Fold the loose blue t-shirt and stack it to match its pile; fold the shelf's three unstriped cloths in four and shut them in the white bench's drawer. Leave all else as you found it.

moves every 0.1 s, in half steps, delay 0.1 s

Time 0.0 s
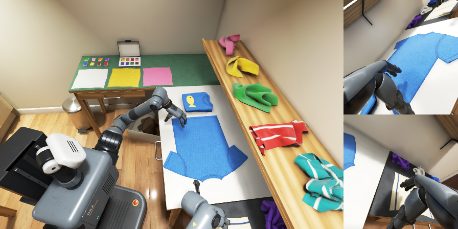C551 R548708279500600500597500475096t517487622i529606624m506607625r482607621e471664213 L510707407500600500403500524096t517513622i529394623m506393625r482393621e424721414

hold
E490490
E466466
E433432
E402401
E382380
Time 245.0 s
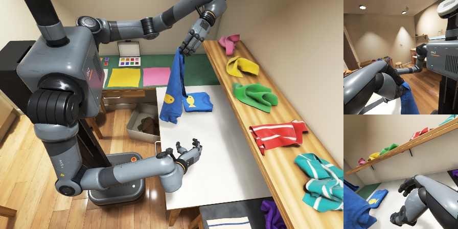C551 R522665348485548586599500517055t517511624i527583625m506582625r484583621e417656300 L510586410447583484512526596000t516461624i524449625m506450626r487452621e471594472

R531478540506490503500t501515498i500493499m500496499
R531476544506488503500t500503500i500498500m500499500
R530478548506488501500t500497500i500501500
R530478550508488501500i500503500m500502500e552500523
R527478554508488503500m500501500
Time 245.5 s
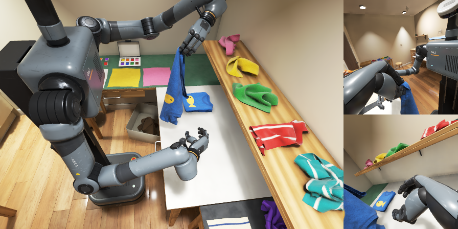C551 R530659361475543587596501527047t517516624i527580625m506580625r484582621e432656304 L511586410447583484512526596000t516461624i524449625m506450626r487452621e471594472

R525480558506488503500
R521482559506488503500
R519484559508486503500
R512486560508486501500
R509488560508486501500
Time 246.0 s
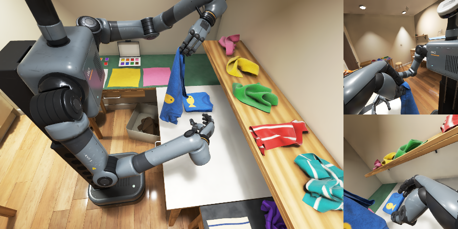C551 R536654377463536585592501540051t517513624i527581625m506581624r484582621e445654310 L511586410447583484512526596000t516461624i524449625m506450626r487452621e471594472

R504492561508486503500
R500496561508488503500
R494498560504492501500
R493500558
R487500557500500500500
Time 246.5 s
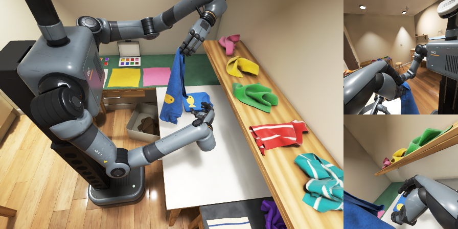C551 R535652393453531583587500549051t517513624i527581625m506581624r484582621e451653317 L511586410447583484512526596000t516461624i524449625m506450626r487452621e471594472

R483500554e500500500
R481500552e499500496
R482502548e495504507
R480502546e498502504
R479502542e501498492
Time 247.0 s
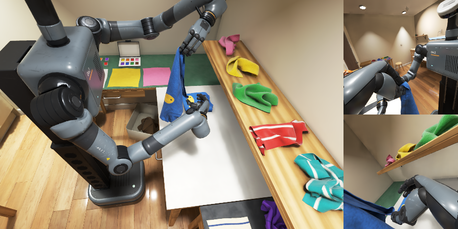C551 R530653408453531583587501549051t517513624i527581625m506581624r484582621e451654319 L511586410447583484512526596000t516461624i524449625m506450626r487452621e471594472

R481502536e499500496
R482502530
R490500517
R497500506
hold
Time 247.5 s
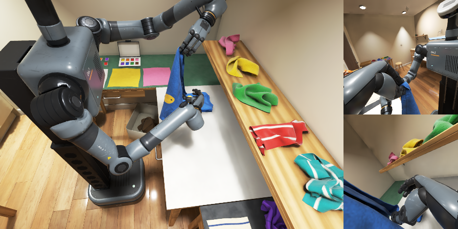C551 R526653415453531583587500549051t517513624i527581625m506581624r484582621e450654319 L511586410447583484512526596000t516461624i524449625m506450626r487452621e471594472

hold
hold
hold
hold
hold
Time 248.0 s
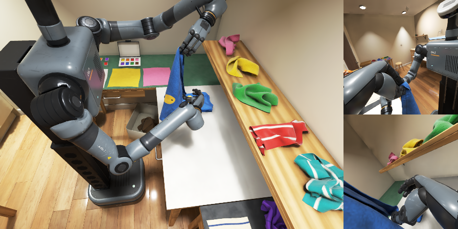C551 R526653415453531583587500549051t517513624i527581625m506581624r484582621e450654319 L511586410447583484512526596000t516461624i524449625m506450626r487452621e471594472

hold
hold
hold
hold
hold
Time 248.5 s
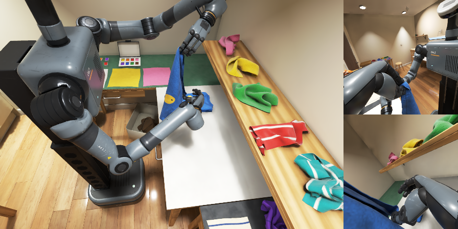C551 R526653415453531583587500549051t517513624i527581625m506581624r484582621e450654319 L511586410447583484512526596000t516461624i524449625m506450626r487452621e471594472

hold
hold
hold
hold
hold
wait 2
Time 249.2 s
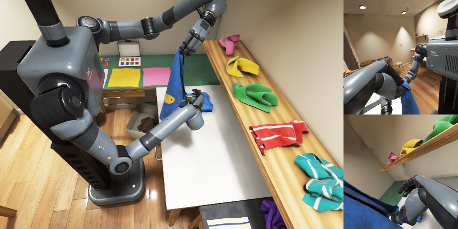C551 R526653415453531583587500549051t517513624i527581625m506581624r484582621e450654319 L511586410447583484512526596000t516461624i524449625m506450626r487452621e471594472

hold
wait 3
R496500503t500505500i500495500m500495500r500495500
R493498509
R490498515t500505500i500495500m500495500r500495500
R490498517t500504500i500496500m500496500r500495500
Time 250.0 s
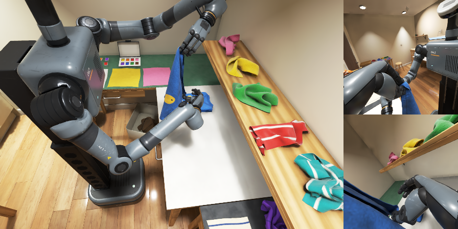C551 R525653417453531583587500549043t517517624i526577625m506577624r485577621e450654320 L511586410447583484512526596000t516461624i524449625m506450626r487452621e471594472

R490498517t500508499i500496500m500498500r501494500
R490498515t500501500i500498500m500498500r500498500
R490498513t500507499i500496500m500497500r500496500
R493498511t500498500i500500501m500499500r500501500e503498492
R495498507i500501500e505496491
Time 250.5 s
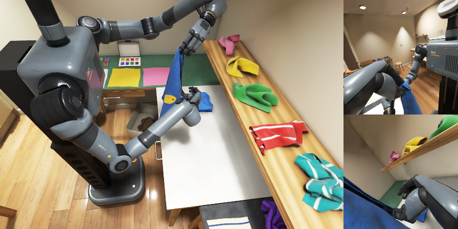C551 R523653421453531583587501549032t517523623i526572625m506573624r485572621e449654320 L511586410447583484512526596000t516461624i524449625m506450626r487452621e471594472

hold
hold
hold
hold
hold
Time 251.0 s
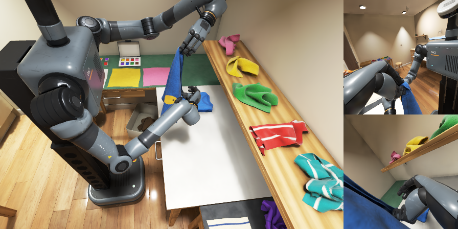C551 R522653421453531583587500549036t517521623i526573625m506573624r485573621e450654320 L511586410447583484512526596000t516461624i524449625m506450626r487452621e471594472

hold
hold
hold
hold
hold
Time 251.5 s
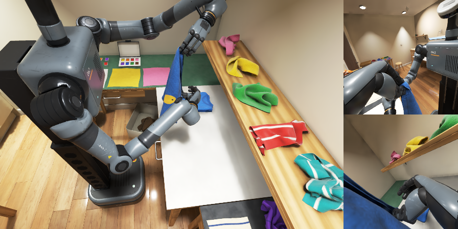C551 R522653421453531583587500549036t517521623i526573625m506573624r485573621e450654320 L511586410447583484512526596000t516461624i524449625m506450626r487452621e471594472

hold
hold
hold
hold
hold
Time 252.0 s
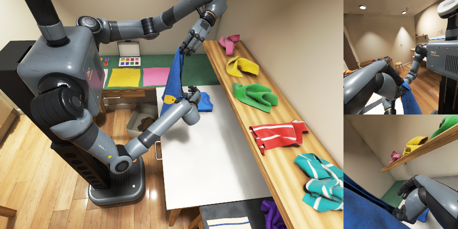C551 R522653421453531583587500549036t517521623i526573625m506573624r485573621e450654320 L511586410447583484512526596000t516461624i524449625m506450626r487452621e471594472

hold
hold
hold
hold
hold
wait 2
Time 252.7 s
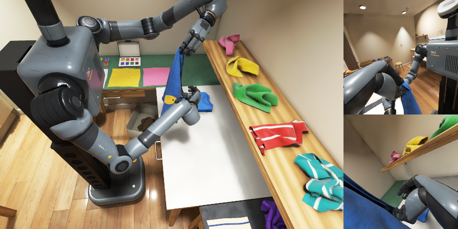C551 R522653421453531583587500549036t517521623i526573625m506573624r485573621e450654320 L511586410447583484512526596000t516461624i524449625m506450626r487452621e471594472

hold
hold
hold
hold
hold
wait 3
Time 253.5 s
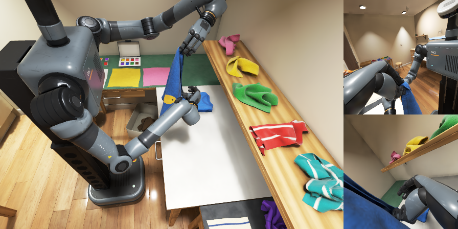C551 R522653421453531583587500549036t517521623i526573625m506573624r485573621e450654320 L511586410447583484512526596000t516461624i524449625m506450626r487452621e471594472

hold
hold
hold
hold
hold
hold
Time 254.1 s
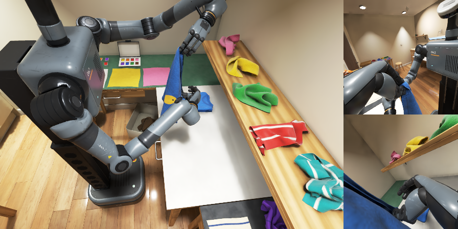C551 R522653421453531583587500549036t517521623i526573625m506573624r485573621e450654320 L511586410447583484512526596000t516461624i524449625m506450626r487452621e471594472

hold
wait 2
R500500500500494500500
R500500502500488500500
R501498504500484500500
R501498504500482500500
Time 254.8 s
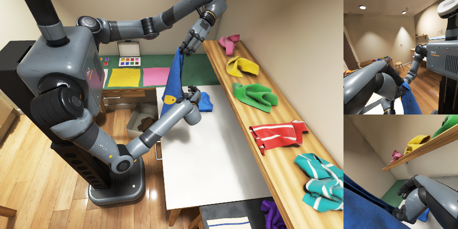C551 R522653422448531580584501554036t517521623i526573625m506573624r485573621e453652320 L511586410447583484512526596000t516461624i524449625m506450626r487452621e471594472

R501500504500480500500
R501500504500478500500
R501498506500476500500
R499498506500476500500
R499500506500476500500
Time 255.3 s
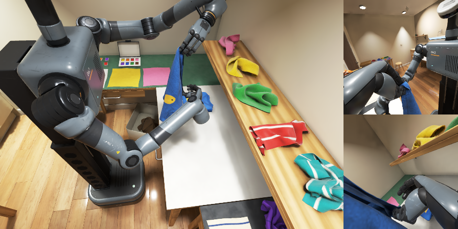C551 R522652423433530567571500571036t517521623i526573625m506573624r485573621e463647324 L511586410447583484512526596000t516461624i524449625m506450626r487452621e471594472

R499500506500476498500e543468514
R499498506500478498500e544464506
R501498504500480500500
R501500504500484500500
R499500504500488500500
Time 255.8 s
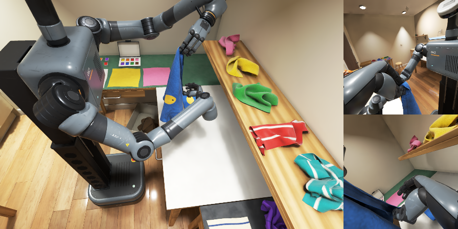C551 R522652424420530552555500584036t517521623i526573625m506573624r485573621e473639329 L511586410447583484512526596000t516461624i524449625m506450626r487452621e471594472

R498500502500492500500
hold
hold
R500498500
hold
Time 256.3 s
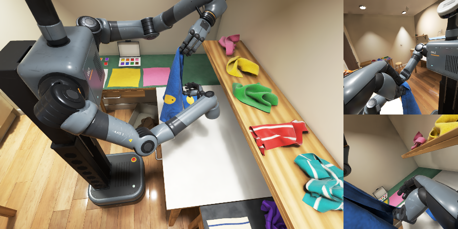C551 R521652424418530548550500586036t517521623i526573625m506573624r485573621e474637330 L511586410447583484512526596000t516461624i524449625m506450626r487452621e471594472

hold
hold
R496502499
R492504499
R490506499
R490506499
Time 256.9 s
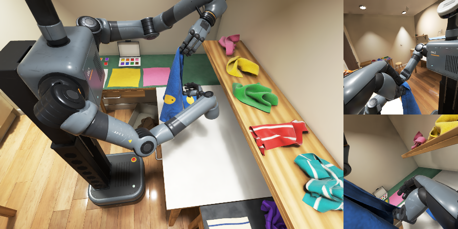C551 R520653424418530548551500586036t517521623i526573625m506573624r485573621e473638330 L511586410447583484512526596000t516461624i524449625m506450626r487452621e471594472

R492506499
R492504499
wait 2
R500500500
hold
Rt500501500i500498500m500498500r500497499
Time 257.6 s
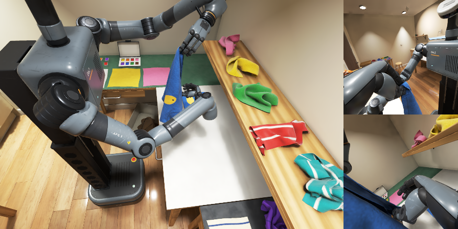C551 R519654424418530548551500586036t517521623i526573625m506573624r485573621e472639329 L511586410447583484512526596000t516461624i524449625m506450626r487452621e471594472

Rt500504500i500495500m500495500r501494499
hold
Rt500504500i500495500m500495500r500496500
Rt500503500i500495500m500495500r500496500
Rt500503500i500495500m500495500r500496500
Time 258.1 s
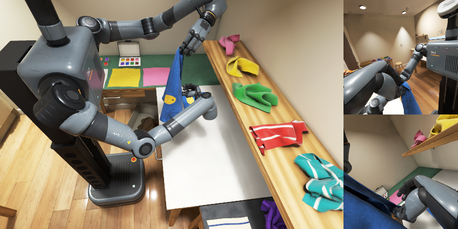C551 R519654424418530548551500586026t517525623i525568625m506567624r486567621e472639329 L511586410447583484512526596000t516461624i524449625m506450626r487452621e471594472

Rt500503500i500495500m500495500r500496500
Rt500503500i500495500m500495500r500496500
Rt500503500i500495500m500495500r500496500
Rt500503500i500495500m500495500r500496500
Rt500504500i500495500m500495500r500496500
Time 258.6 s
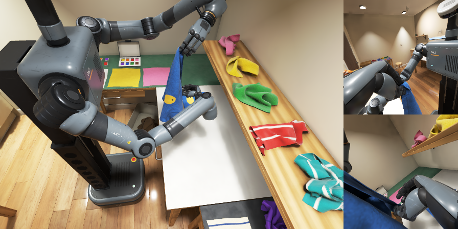C551 R519654424418530548551500586014t517529623i525560625m506560625r486561621e472639329 L511586410447583484512526596000t516461624i524449625m506450626r487452621e471594472

Ri500495500m500495500r500496500
Rt500504500i499495500m500495500r500496500
Rt500504500i499494500m500495500r500496500
Ri499494500m500495500r500496500
Rt499504500i499494499m500495500r500496500
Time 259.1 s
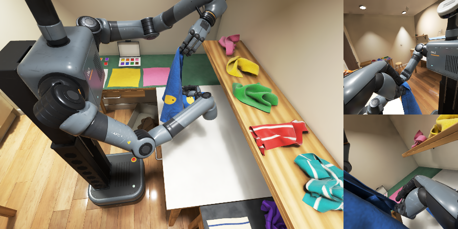C551 R519654424418530548551500586001t517534623i524553625m506552625r487555621e472639329 L511586410447583484512526596000t516461624i524449625m506450626r487452621e471594472

Rt499504501m500496500r500495500
Rt500505500r500495500
Rt500507499r500496500
Rt501509499r500497500
hold
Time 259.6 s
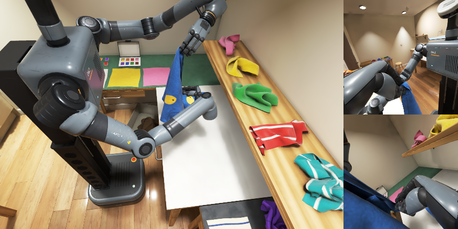C551 R519654424418530548551500586000t516537624i524550625m506548625r487549621e472639329 L511586410447583484512526596000t516461624i524449625m506450626r487452621e471594472

Rt501508499
Rt501509497i500495498m500497498
Rt503523490i499487494m500493496
Rt506535482i498479490m500489494
Rt507538479i498478489m500488493
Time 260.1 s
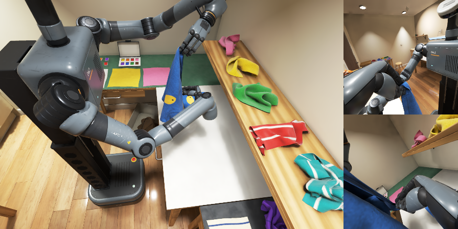C551 R519654424418530548551500586000t516542624i524548624m506548625r487547621e472639329 L511586410447583484512526596000t516461624i524449625m506450626r487452621e471594472

hold
hold
hold
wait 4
R500500502
hold
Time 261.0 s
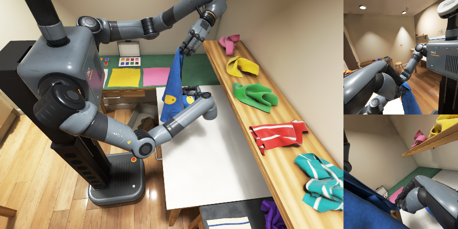C551 R519654424418530548551500586000t514543623i523547624m506549625r487547621e472639329 L511586410447583484512526596000t516461624i524449625m506450626r487452621e471594472

hold
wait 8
R505500495t507532483i499484492m500490494r500503501
R511500491500502500500t504510494i500501499m500506499r499515502
R515500490498504500500t502480501i502525502m500526502r498525502
R516500488498504500500t501469502i503534501m500530500r497532499
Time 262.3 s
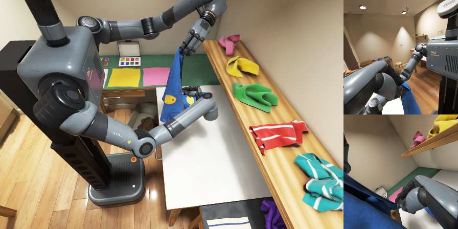C551 R521654423419531549552500585000t515543622i524553625m506556625r486560623e473639329 L511586410447583484512526596000t516461624i524449625m506450626r487452621e471594472

R518498484500506500500t500467502i503532501m500522500
R520498484500506500500t501480500i502516499m500513498
R520500484500506500500m500506499
R520500484500506500500
R522500485500506500500
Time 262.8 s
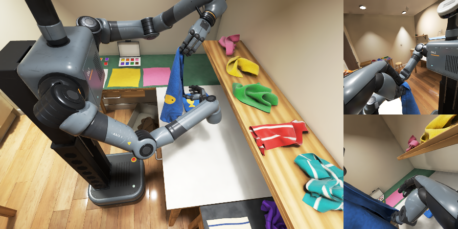C551 R527654418421531554557501583055t517511624i527583625m506582625r484583621e474638327 L511586410447583484512526596000t516461624i524449625m506450626r487452621e471594472

R522498485500504498500
R520500486500504498500
R518500486500504500500
R514500488500504500500
R511500491500504500500
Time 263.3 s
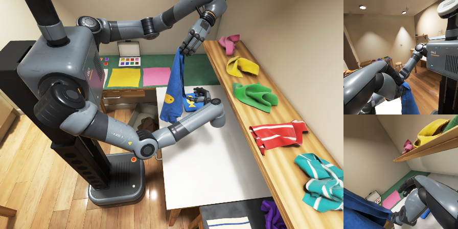C551 R532654415424531557560500580055t517511624i527583625m506583625r484583621e475636327 L511586410447583484512526596000t516461624i524449625m506450626r487452621e471594472

hold
hold
R500498500
hold
hold
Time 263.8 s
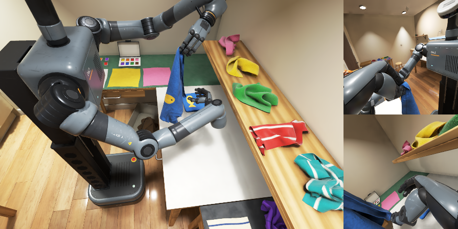C551 R533654414424531558561500580055t517511624i527583625m506583625r484583621e476636327 L511586410447583484512526596000t516461624i524449625m506450626r487452621e471594472

hold
hold
hold
hold
hold
R494502497t500503500i500499500m500499500r500499500
